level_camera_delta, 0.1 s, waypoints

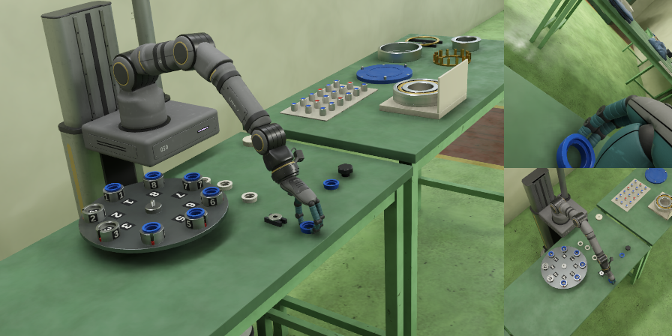R 59 767 1376, 1 100 -1, 59 -1 -81, 35, tips 13 15 104, 20 63 105, 6 63 105. Base. Camera 783, -4 41 91, 100 9 0

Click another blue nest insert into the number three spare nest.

R500491500501500501485t500510498i499493498m500493498 B500500500
